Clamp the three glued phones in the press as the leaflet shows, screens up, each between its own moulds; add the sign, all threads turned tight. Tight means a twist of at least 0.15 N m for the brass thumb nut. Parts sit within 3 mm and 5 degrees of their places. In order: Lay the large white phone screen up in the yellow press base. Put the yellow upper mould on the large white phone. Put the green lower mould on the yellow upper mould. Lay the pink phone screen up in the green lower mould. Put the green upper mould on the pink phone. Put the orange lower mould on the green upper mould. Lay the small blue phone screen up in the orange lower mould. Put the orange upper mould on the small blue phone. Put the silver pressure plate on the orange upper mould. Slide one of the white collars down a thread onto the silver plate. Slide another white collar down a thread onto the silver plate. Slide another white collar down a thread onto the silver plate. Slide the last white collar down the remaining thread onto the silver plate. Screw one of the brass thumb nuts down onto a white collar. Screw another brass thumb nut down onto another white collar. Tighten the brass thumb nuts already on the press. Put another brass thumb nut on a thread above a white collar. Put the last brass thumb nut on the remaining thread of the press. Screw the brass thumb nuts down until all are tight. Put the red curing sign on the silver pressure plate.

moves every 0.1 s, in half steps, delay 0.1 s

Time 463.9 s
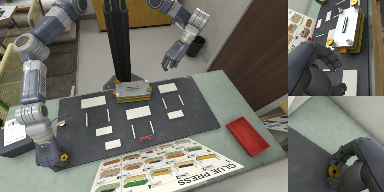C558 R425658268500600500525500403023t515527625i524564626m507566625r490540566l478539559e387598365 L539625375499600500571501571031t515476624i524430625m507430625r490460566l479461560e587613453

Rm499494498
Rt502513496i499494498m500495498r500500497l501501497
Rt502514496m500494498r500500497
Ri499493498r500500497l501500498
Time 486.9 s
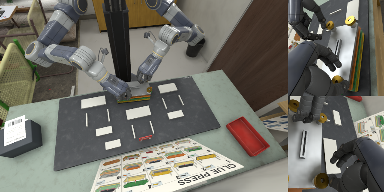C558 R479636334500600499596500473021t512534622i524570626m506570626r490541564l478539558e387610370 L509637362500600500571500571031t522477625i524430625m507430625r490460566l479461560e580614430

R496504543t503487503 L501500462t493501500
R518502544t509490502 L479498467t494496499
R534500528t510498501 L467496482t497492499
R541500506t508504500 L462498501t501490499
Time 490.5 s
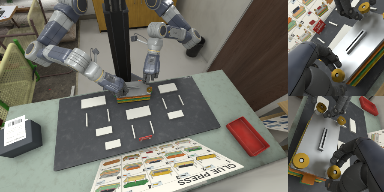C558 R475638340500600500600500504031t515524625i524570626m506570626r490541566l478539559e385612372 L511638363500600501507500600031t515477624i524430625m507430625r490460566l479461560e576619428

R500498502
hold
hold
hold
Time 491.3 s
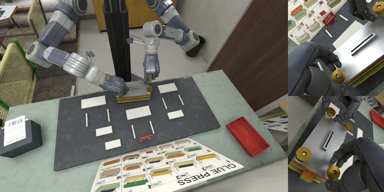C558 R475638340500600500599500515031t515524625i524570626m506570626r490541566l478539559e387611371 L511638363500600500495500600031t515477624i524430625m507430625r490460566l479461560e573620424

hold
R500500502 L498500502500546500500
R500504502 L498500502502592498500
L502498502500604500500
L502498502498600502500
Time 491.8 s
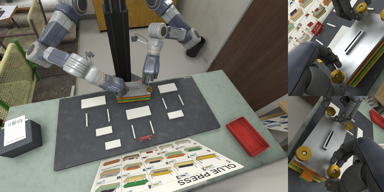C558 R475639340501600500599499515031t515524625i524570626m506570626r490541566l478539559e387611371 L511639363501600501529499596031t515477624i524430625m507430625r490460566l479461560e577619429

L498494498498566502500e515480504
L495492495498526502500
L498494482
L502496467t500499500
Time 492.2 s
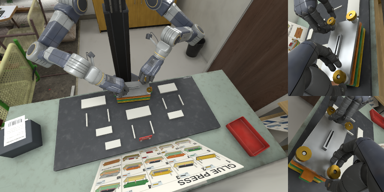C558 R475639339500600500599500515031t515524625i524570626m506570626r490541566l478539559e387611371 L511638362500600500571500571032t515477625i524430625m507430625r490460566l479461560e580615431

L493498463
L477500467t500494499
L464500485
L458498506t503494499
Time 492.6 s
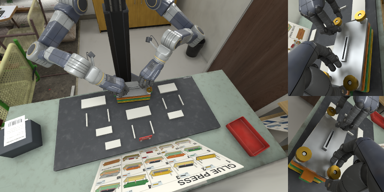C558 R475639340500600500599500515031t515524625i524570626m506570626r490541566l478539559e387611371 L510638355500600500571500570034t513480625i524430625m507430625r490460566l479461560e578613425

L467498525
L481500539t504499500e503502508
L502500540t503501500
L521500535t502504501
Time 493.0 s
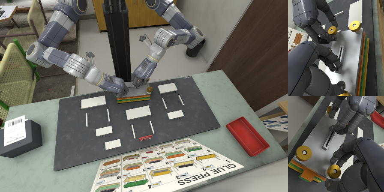C558 R475639340501600500599499515031t515524625i524570626m506570626r490541566l478539559e387611371 L503638358500600500571500570026t515471623i524430625m507430625r490460566l479461560e577614424

R502498500500500502500 L537502521t500504501
L547502506t498506501
R500500502 L536502499t495507501
L518504498500496498500t493506501
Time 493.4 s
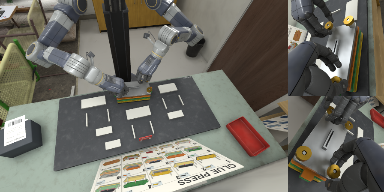C558 R475639339500600500599500515031t515524625i524570626m506570626r490541566l478539559e388611370 L509638363499600500571500570028t521473624i524430625m507430625r490460566l479461560e580615431

L502504502500464500500t497501500e490516503
L498500502500424500500t499499500
L499498504500402500500t500498500
L498498502500396500500
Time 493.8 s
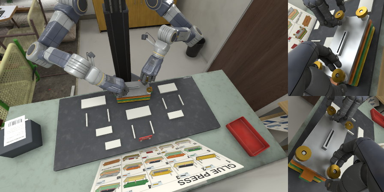C558 R475639339500600500599500515031t515524625i524570626m506570626r490541566l478539559e388611371 L511639363500600500548500588032t515478624i524430625m507430625r490460566l479461560e579618432

L500496500498422500500
L498496500498466498500
L500498500500492498500
L500500502
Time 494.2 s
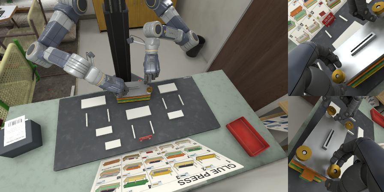C558 R475639339500600500599500515031t515524625i524570626m506570626r490541566l478539559e387611370 L511638363499600499495501600031t515476625i524430625m507430625r490460566l479461560e573621424

hold
hold
R500498502
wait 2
Rt500502500i500498500m500498500 Lt500499500m500501500
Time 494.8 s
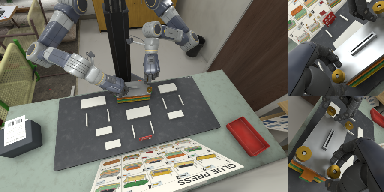C558 R475639339500600500599500515031t515524625i524570626m506570626r490541566l478539559e388611370 L511638363500600500495500600031t515476625i524430625m507430625r490460566l479461560e573621424

Rt500507500i500494500m500494500 Lt500495500i500504500m500505500
Lt500495500
Rt500501500i500494500m500494500 L498500500t500495500i500504500m500505500
Rt500500499i500494500m500494500 Lt500500499i500504500m500505500
Ri500499500m500497500 Li500504500m500505500
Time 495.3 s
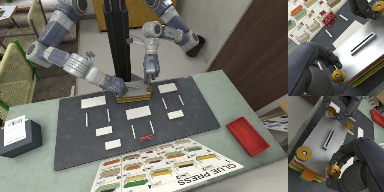C558 R475639340500600500599500515022t515527625i524565626m506564626r490541566l478539559e387611370 L511638363500600500495500600024t515474625i524434625m507435625r490460566l479461560e572621424

Rt501516496i499494498m500495497r500500499 Li500504500m499500500
Rt502528491i498490496m500491495r500500497l501500497 Lt500499500i500504500m500499500
Rt503534487i497486494m500488493 Lt500499500i500504500
Ri497485495m499487494r500500497 Li500501500m500501500
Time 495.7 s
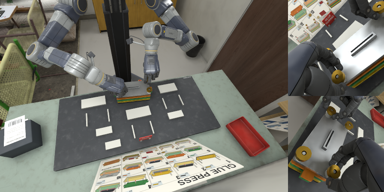C558 R475639339500600500599500515019t515528624i524563626m506562625r490541564l479539558e388611370 L511639363500600500495500600023t515475624i524438625m506436626r490460566l479461560e572621424

Rt504531488r500500497l501500498 Lt501490498i499503499m500505498r500500499l500500499
Rl500500498 Lt501485496i499506497m499507497r500500497l501500497
Ri498484494r500500497l500500498 Lt501484496m499507497
Rl500500498 Lt502483495i499508497m499508496r500500497l501499497
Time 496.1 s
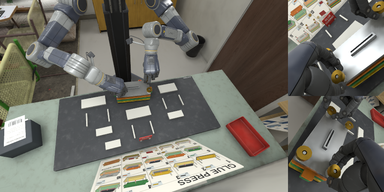C558 R475639339500600500599500515018t514529624i523563626m505562625r490540561l479540555e387611371 L511639363500600500495500600020t515473624i524440625m506437625r490460565l479461559e572621424

Rr500501497l500501498 Lt502480494i498509497m500509496r500500497l501500497
Lr500500497l500500498
Li498509497m500510496r500500497l500500498
Rr499501499l500501499 Lr500500497l500500498
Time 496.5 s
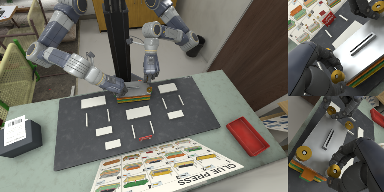C558 R475639339500600500599500515018t514529624i524563626m505562625r491541558l479540553e387611370 L511639363500600500495500600018t515473624i523440625m506438625r490460561l479461555e572621424

hold
R503498504500520500500e489498506 L502498502500530500500t501480494r500499498l500499498
R503498504500550500500t505531488m500488495r500501499l500501499 L502498502502574500500
R503496504500548498500 L503498504500600500500t501478493i499510497
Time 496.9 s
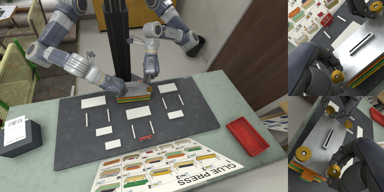C558 R475639339499600500600500509018t514529624i524562625m505561625r490542557l478541552e386611371 L511639363500600500504500600018t516473624i523440625m506439625r491460558l479460553e574620426

R503496504500522498500 L502498502498606500500t500476492i498511496m499510496r499499499l500499499
L502498502498604500500t501472490i498514495m499513495
L502498500500604502500t500472490r499499499l500499499
L502498500500606502500r500498499
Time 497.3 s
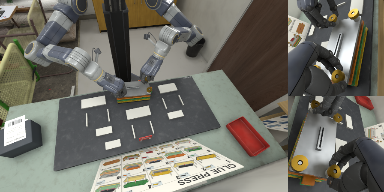C558 R475639340500600500599500488018t514529624i524562625m505562625r490543556l478542551e384612373 L511639363501600500572499569018t517472624i524440625m505439625r490459557l478459551e580616432

L502498500498610502500t498472490
L502498498498590502500
L502498498500546502500
Lt496473489e498488486
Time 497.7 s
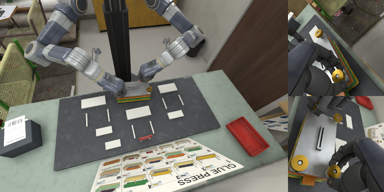C558 R475639340500600500599500488018t514529624i524562625m505562625r490543556l478542551e384612373 L511639363500600500600500500017t518472624i524439625m505439625r490457556l478458551e577611421

hold
Rt507531488m500488494
R502498502500518500500 L500498498498518498500
R502498502500552500500 L500498498498552498500t495473490i497515494
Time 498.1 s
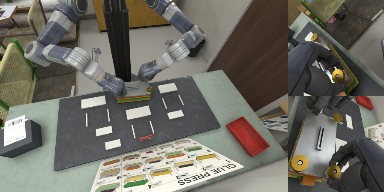C558 R475639340500600500599500488018t514529624i524562625m505562625r490543556l478542551e384612373 L511639363499600501600501495017t518471624i524439625m505439625r490457556l478458551e577610419

R503498504500560500500e489502508 L500498498500560500500
R503498504500534498500 L500498498500534500500
Lt494473489
L500498498498502500500
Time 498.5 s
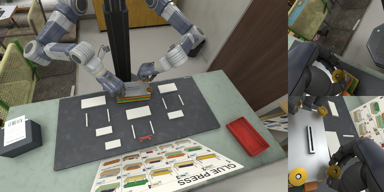C558 R475639339500600500590500456018t514529624i524562625m506561625r490543556l478542551e382613375 L511639363500600501593500464017t518472624i524439625m505439625r490457556l478458551e573607412

hold
hold
R503498504500538500500 Lt494473490
R503498504500568500500
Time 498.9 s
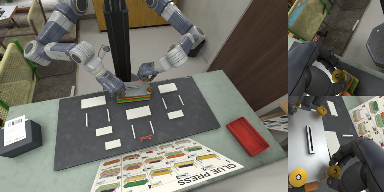C558 R475639339500600500590500456018t514529624i524562625m506562625r490543556l478542551e382613375 L511639363500600500593500463017t517472624i524439625m505439625r490457556l478458551e573607412

R503496504500548500500t508531488i497484494
R502498502500518500500
Lt493473489
hold
